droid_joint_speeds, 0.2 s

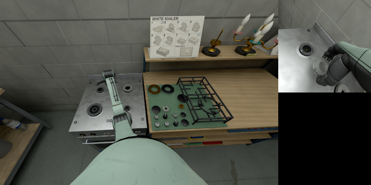R joints -20 38 75 2 -77 -3, 758 266 951, -1 -1 -100, 92 39 -1, 66, tips 19 13 149, 31 100 150, 8 98 150, -13 52 67. Torso joints 665. Base. Head -1 50. Camera 107 -1 1641, 64 -1 -77, -2 -100 0

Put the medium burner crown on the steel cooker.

[-0.15, 0.36, -0.71, 0.34, 0.31, -0.56, 0.55, 0.000, 0.000, 0.000, 0.000, 0.000, 0.000, 0.000, 0.000, 0.000, 0.000, 0.000, 0.000, 0.000, 0.000, 0.000, 0.00, 0.00, 0.00]
